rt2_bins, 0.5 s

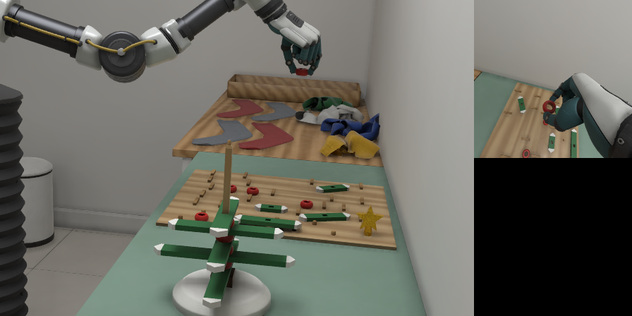R 592 -609 316, 29 18 -94, 51 -86 -1, 12, tips 16 27 124, 16 65 125, 6 44 63, -10 42 56, -22 41 51. Base. Camera -491 -1608 513, 65 71 -27, 75 -66 5

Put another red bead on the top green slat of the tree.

0 128 128 128 128 128 128 255 128 128 128 128 128 128 128 128 128 128 128 128 128 128 128 161 135 92
